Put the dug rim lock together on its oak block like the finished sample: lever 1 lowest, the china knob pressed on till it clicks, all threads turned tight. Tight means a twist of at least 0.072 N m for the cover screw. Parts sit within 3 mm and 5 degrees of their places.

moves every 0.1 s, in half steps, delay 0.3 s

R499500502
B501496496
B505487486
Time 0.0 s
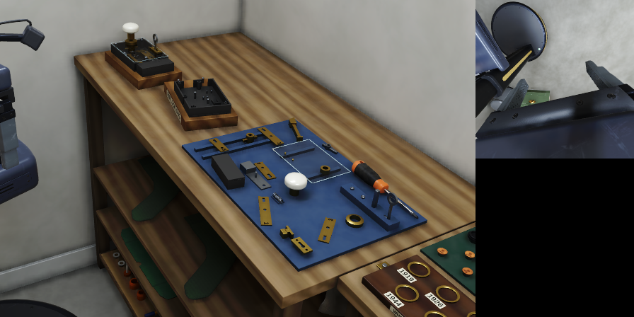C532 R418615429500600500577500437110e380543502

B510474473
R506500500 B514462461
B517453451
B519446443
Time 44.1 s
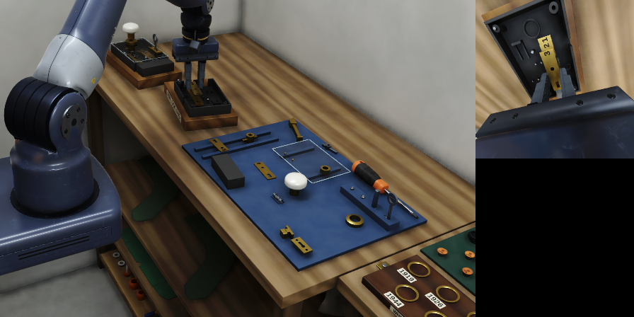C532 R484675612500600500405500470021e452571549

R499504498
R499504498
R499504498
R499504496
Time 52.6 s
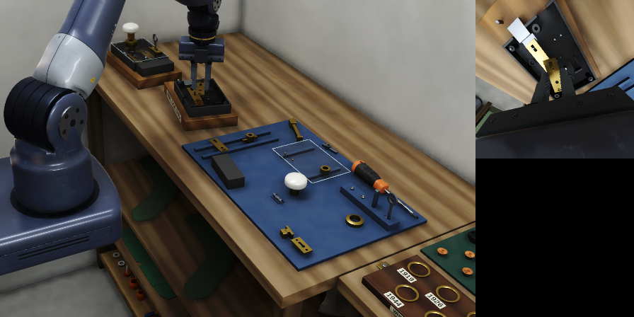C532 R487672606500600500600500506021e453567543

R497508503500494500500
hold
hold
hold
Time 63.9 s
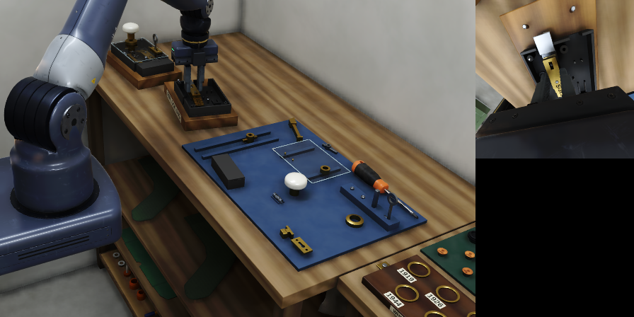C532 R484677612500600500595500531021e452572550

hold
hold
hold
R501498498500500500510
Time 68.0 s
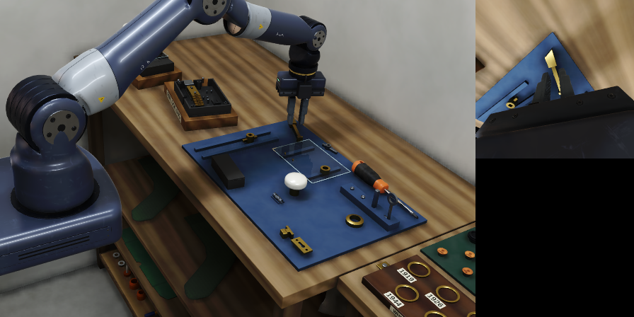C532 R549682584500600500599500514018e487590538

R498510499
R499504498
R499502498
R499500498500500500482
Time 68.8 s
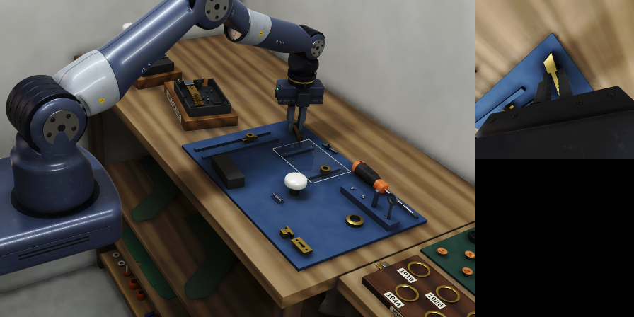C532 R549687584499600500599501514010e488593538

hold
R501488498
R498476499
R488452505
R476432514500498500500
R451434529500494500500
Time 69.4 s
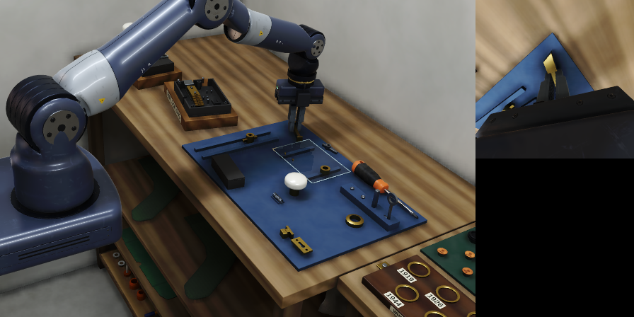C532 R549687584499600499599501514007e488592538

R426446545500494500500
R404468560500492500500
R394488567500490500500
R389496570500490500500
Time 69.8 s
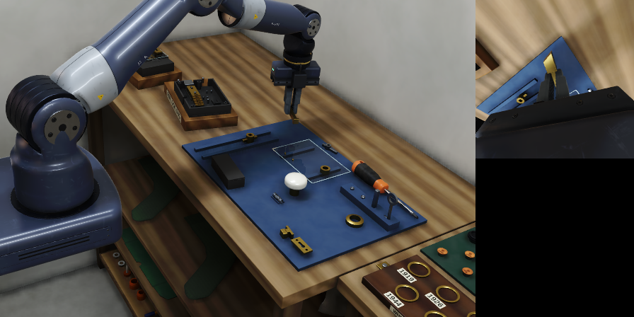C532 R544675587500600500599500516007e483585538

R391496569500492500500
R394498567502492501500
R396500566501490502500
R407502556500492500500
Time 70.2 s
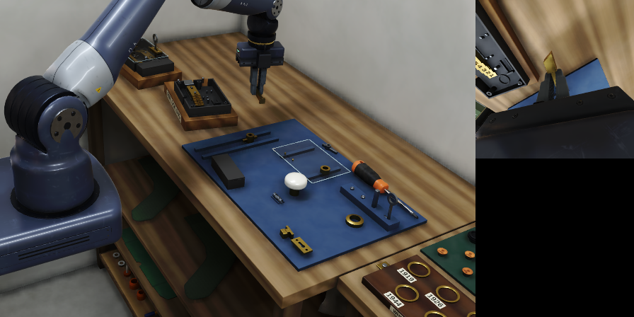C532 R521671602500600499597500523007e470579544

R426506545500494500500
R454510525
R479512511
R493508502
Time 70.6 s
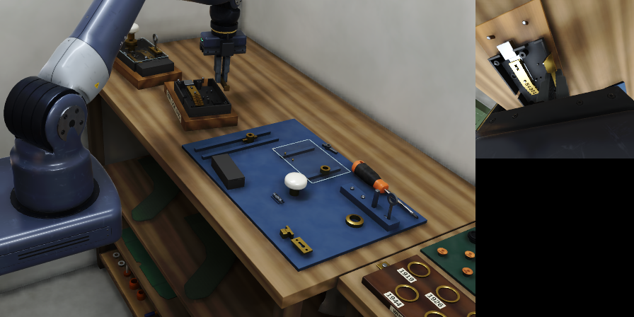C532 R499672617500600499596500529007e460578552

hold
hold
hold
hold
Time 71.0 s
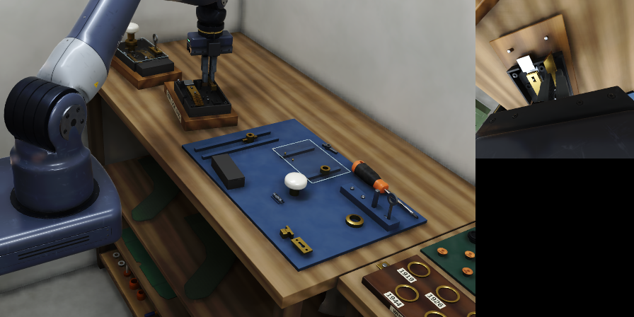C532 R493674622500600499595500530007e457580554

R499496496
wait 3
R501498498
R501502498
R499504498
R499504498
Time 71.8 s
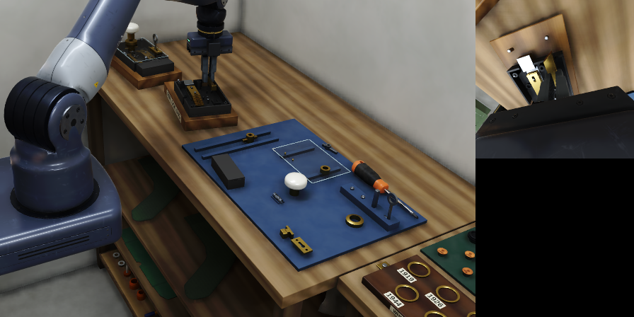C532 R493674621500600499595500530007e457580554

R499502498
R501502498
R501502498
R499502498
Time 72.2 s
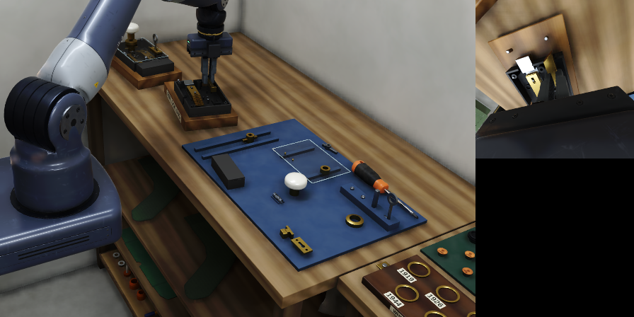C532 R493675621500600499595500530007e457580555

R499504496
R499508496
R501508498
R501506498
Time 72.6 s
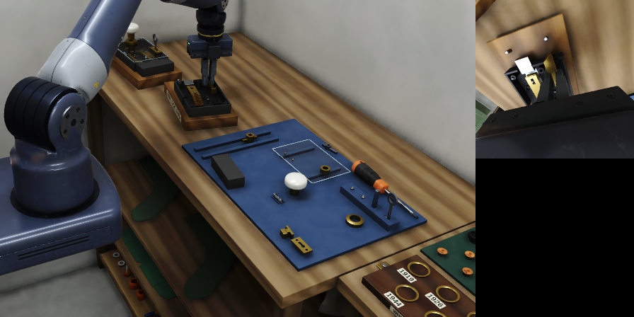C532 R493676621500600499595500530007e457581555

R499502498
R499502498
R499502498
R501502498
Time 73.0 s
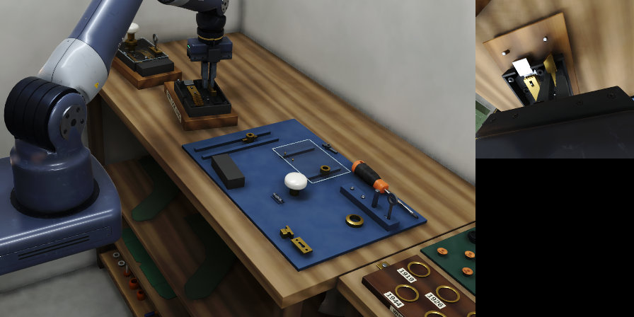C532 R493678621500600499595500530007e458581555

R501502498
R499502498
R499502498
R499502498
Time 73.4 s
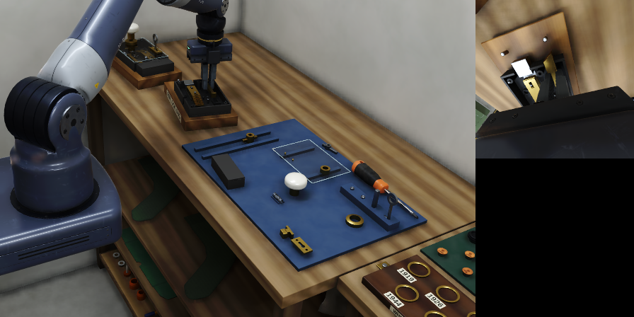C532 R493679621500600499595500530007e458582556

hold
R501500498
hold
hold
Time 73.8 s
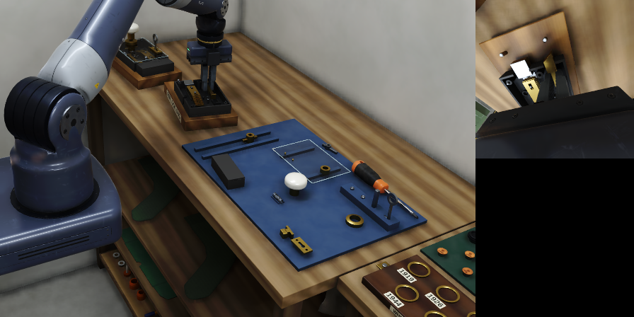C532 R493681621500600499595500530007e458582556

hold
R499498498502500501510
R499498498502500501505
hold
hold
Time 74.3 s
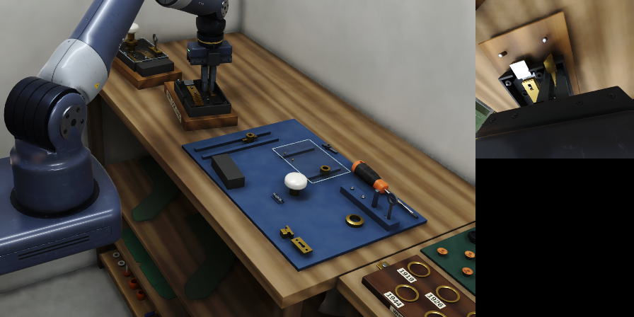C532 R493681621500600499595500530007e458583556

hold
hold
R499488498
R501476496
R502460494
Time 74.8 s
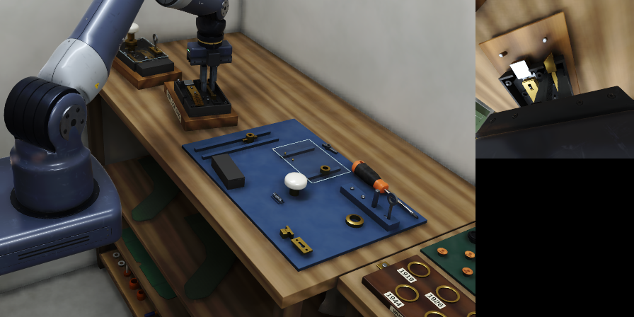C532 R493681621500600500595500530012e458582556

R503454488500498500508
R510466470
R521484443500498500500
R531494413500496500500
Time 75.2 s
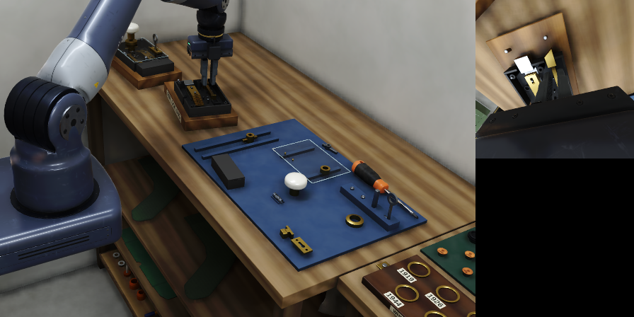C532 R493675621500600500595500530012e457580554

R539496390500494500500
R542498377500492500500
R545498373500492500500
R545498375498494499500
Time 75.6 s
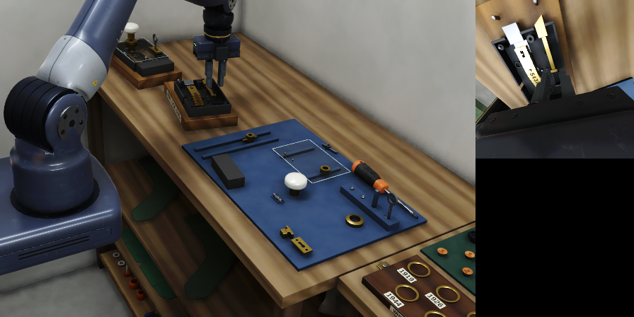C532 R499672606500600500594500533020e459572547

R545498375498494499500
R545498373500494500500
R545498373500494500500
R545498375498494499500
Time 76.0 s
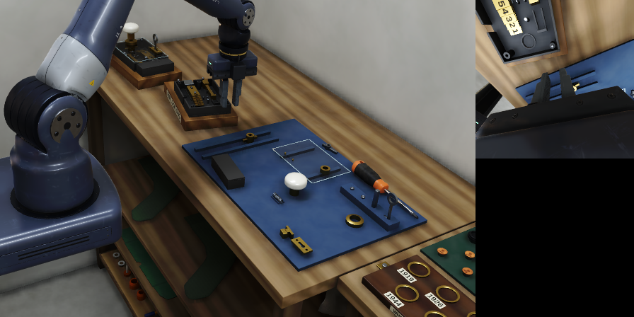C532 R508672579499600500593501538020e462563532

R545498375499492498500
R545498373499492498500
R545500375498494499500
R547500374500494500500
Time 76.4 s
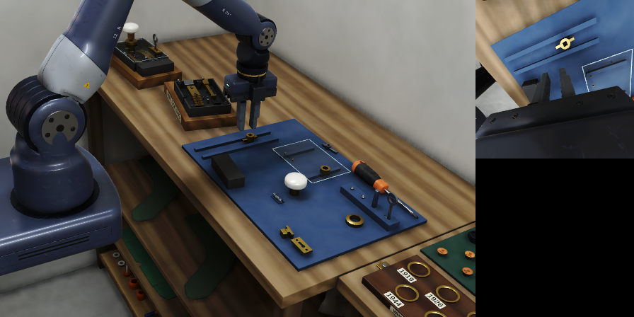C532 R518672551499600500591501543020e465557518

R544500379500494500500
R537504396498494499500
R530512417498496499500
R520514447498498499500
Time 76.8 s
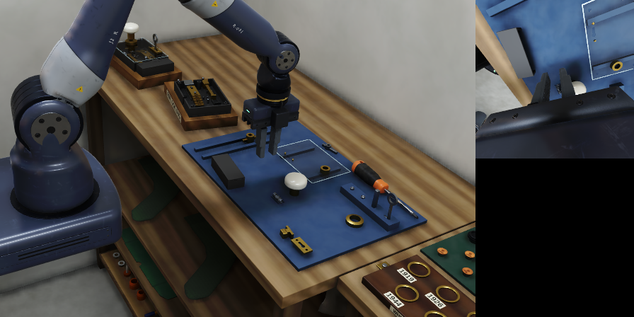C532 R527672524500600501588500547020e469556506

R509514473
R503508490
R501502498
hold
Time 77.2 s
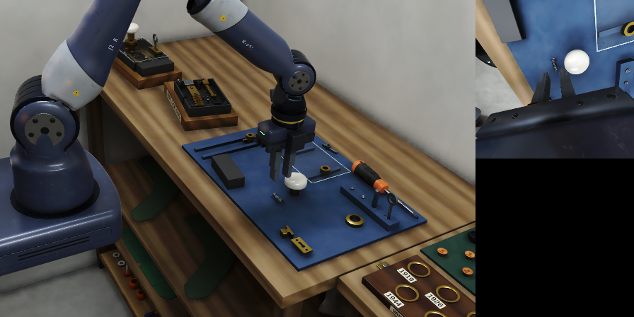C532 R533674508499600500587500550020e473557498

hold
hold
hold
R498500501
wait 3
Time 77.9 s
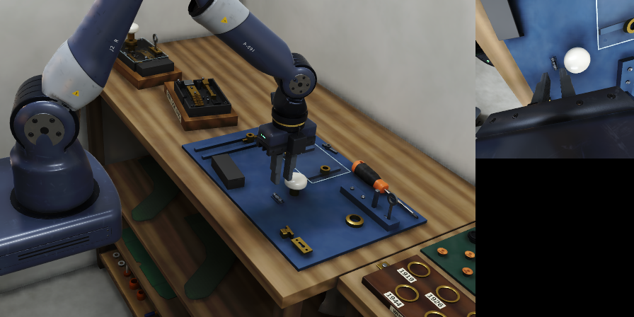C532 R533675508500600500587500550020e474557498

R500518500
R500536500
R498540499
R498534499
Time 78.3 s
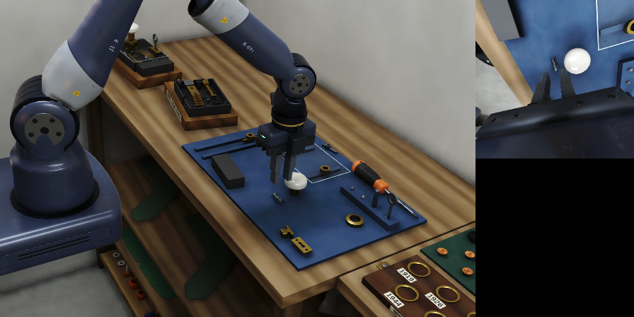C532 R533676508500600500587500550020e474558498

R498526499
R498522499
R500514500
R498514499500498500480
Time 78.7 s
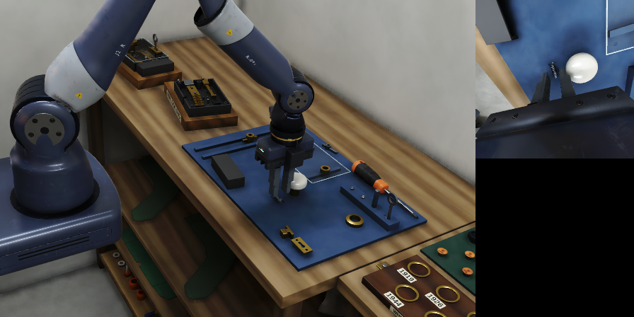C532 R533684508499600500587501550020e479561499

hold
hold
hold
hold
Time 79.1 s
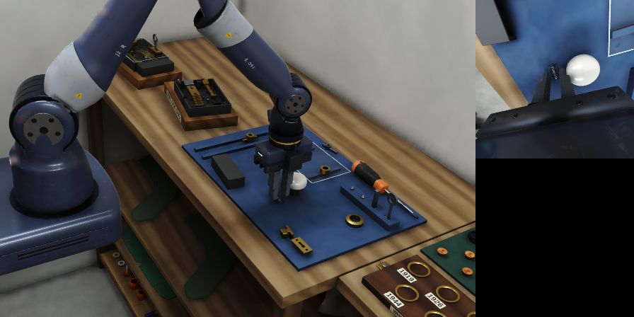C532 R533685508501600501586499550015e480562499

hold
hold
hold
hold
